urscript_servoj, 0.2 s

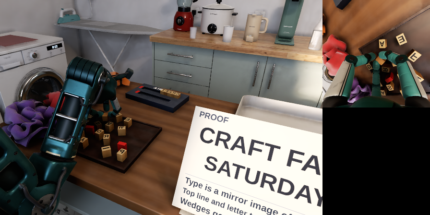R joints 0 8 135 27 -81 162, 489 81 52, 37 21 -91, -79 -45 -43, 13, tips 0 -11 151, 14 8 152, -14 8 152. Torso joints 594. Base. Camera 1 -355 406, 79 39 -47, 45 -89 2
servoj([-0.0006, 0.1352, 2.3492, 0.4722, -1.4214, 2.8312])
rq_move(233)
set_thumb([0.000, -0.011, 0.151])
set_index([0.014, 0.008, 0.152])
set_middle([-0.014, 0.008, 0.152])
set_torso([0.594])
set_base([0.000, 0.000, 0.0000])

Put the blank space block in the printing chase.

servoj([-0.0085, 0.2037, 2.3951, 0.4730, -1.5331, 2.7923])
rq_move(255)
set_thumb([0.000, -0.012, 0.151])
set_index([0.008, 0.004, 0.149])
set_middle([-0.009, 0.005, 0.150])
